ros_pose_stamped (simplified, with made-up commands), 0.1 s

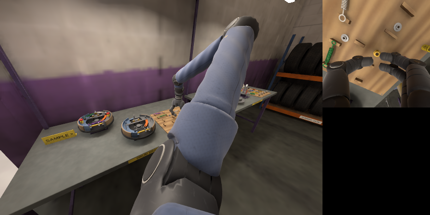R 137 -959 48, 0 1 -100, -96 28 0, 14, tips 0 -19 159, 15 17 160, -15 18 160. Base. Head -76 27. Camera 72 -99 578, 22 -86 -46, -97 -24 0
pose: {position: {x: 0.1365, y: -0.9586, z: 0.0481}, orientation: {x: -0.602, y: 0.799, z: 0.004, w: 0.002}}
gripper: {position: 0.0137}
thumb: {thumb_x: 0.0000, thumb_y: -0.0186, thumb_z: 0.1587}
index: {index_x: 0.0152, index_y: 0.0173, index_z: 0.1603}
middle: {middle_x: -0.0152, middle_y: 0.0178, middle_z: 0.1605}
base: {forward: 0.0000, left: 0.0000, turn_left: 0.000}
head: {pan: -1.324, tilt: 0.468}

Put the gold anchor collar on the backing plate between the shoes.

pose: {position: {x: 0.1366, y: -0.9598, z: 0.0414}, orientation: {x: -0.602, y: 0.798, z: 0.002, w: -0.001}}
thumb: {thumb_x: 0.0000, thumb_y: -0.0194, thumb_z: 0.1588}
index: {index_x: 0.0152, index_y: 0.0173, index_z: 0.1602}
middle: {middle_x: -0.0152, middle_y: 0.0181, middle_z: 0.1604}
base: {forward: 0.0001, left: 0.0000, turn_left: 0.000}
